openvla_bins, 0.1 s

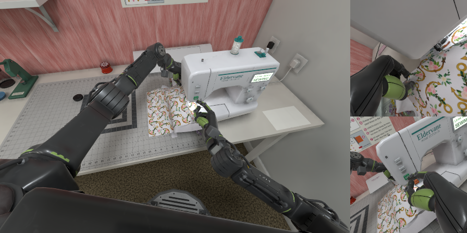R 63 -6 534, -69 -23 68, 60 -71 36, 0, tips 32 78 95, 29 110 121, 5 40 64, -10 37 59, -22 37 55. L 30 -179 734, 2 48 88, -98 18 -7, 0, tips 19 -45 122, 18 -59 124, 6 -45 62, -10 -43 56, -22 -42 51. Base. Head 8 53. Camera 580, 0 -60 -80

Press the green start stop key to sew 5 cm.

128 128 128 128 128 128 0 128 128 128 128 128 128 128 128 128 128 128 128 128 128 128 128 128 128 128 128 128 0 128 128 128 128 128 128 128 128 128 128 128 128 128 128 128 128 128 128 128 128
